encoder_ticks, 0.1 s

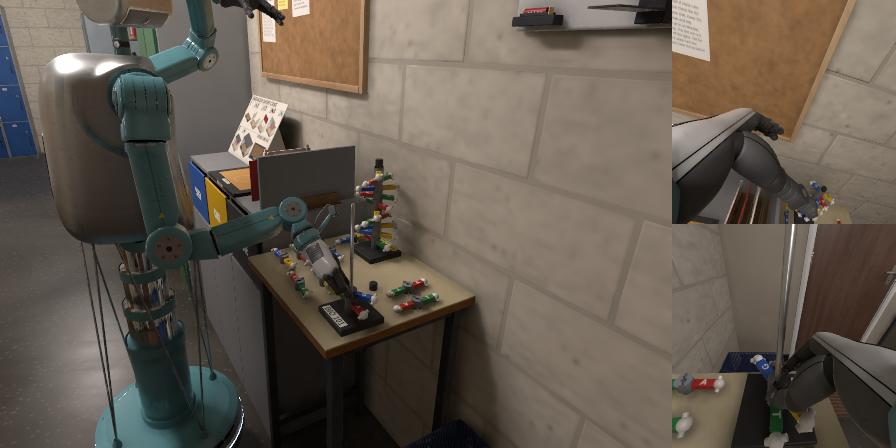R joints -2 12 10 106 -33 -84 118, 390 -493 73, 52 -25 -82, -41 -91 1, 14, tips 16 27 125, 15 66 125, 7 44 65. L joints 106 27 -41 114 67 -102 120, 433 51 666, 31 -78 -55, -92 -39 4, 96, tips 15 12 123, 21 -106 124, 4 -106 125. Torso joints 387. Base. Camera -58 -1225 595, 45 80 -38, 87 -49 0
2029,2189,2159,3253,1670,1093,3391,14,16,27,125,15,66,125,7,44,65,3256,2360,1585,3343,2811,886,3409,96,15,12,123,21,-106,124,4,-106,125,387,0,0,2048

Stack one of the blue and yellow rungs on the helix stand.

2029,2188,2159,3254,1670,1091,3389,16,16,25,125,15,68,126,7,43,66,3256,2360,1585,3343,2811,886,3409,96,15,12,123,21,-106,124,4,-106,125,387,0,0,2048
